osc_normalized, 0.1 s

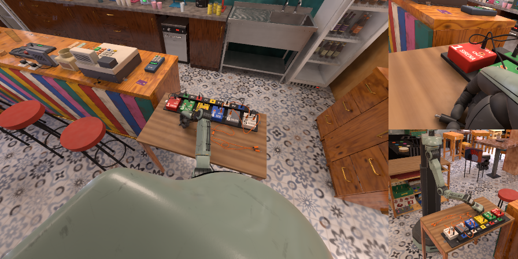R 469 452 -2, -34 22 -91, 54 84 0, 0, tips 22 42 128, 24 68 130, 8 52 82, -13 48 73. Base. Head 38 57. Camera 86 43 772, 44 34 -83, 61 -79 0

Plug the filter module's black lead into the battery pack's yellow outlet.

[0.000, 0.000, 0.007, 0.000, 0.000, 0.000, 1.00, 0.000, 0.000, 0.000, 0.000, 0.000, 0.000, 0.000, 0.000, 0.000, 0.000, 0.000, 0.000, 0.000, 0.000, 0.000, 0.000, 0.000]
